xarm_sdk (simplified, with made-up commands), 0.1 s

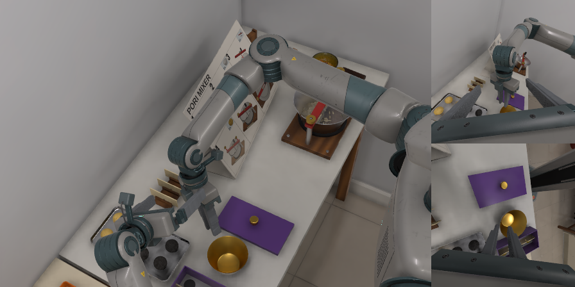R 546 -70 118, -26 22 -94, -72 60 34, 24. L 610 -13 334, -14 -84 -52, -92 -8 39, 128. Base. Camera 287 627 1448, 19 -58 -79, -97 -24 -5
right.set_servo_cartesian([546.4, -70.1, 118.1, 160.0, 0.2, -129.9])
right.set_gripper_position(157)
left.set_servo_cartesian([610.0, -12.7, 333.8, 143.0, -49.4, -55.0])
left.set_gripper_position(850)
base.move(0.0, 0.0, 0.0)

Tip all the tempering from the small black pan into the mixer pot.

right.set_servo_cartesian([546.9, -70.5, 124.9, 159.9, 0.0, -129.9])
left.set_servo_cartesian([610.4, -12.4, 333.5, 143.0, -49.3, -54.9])
base.move(0.2, 0.1, 0.0)
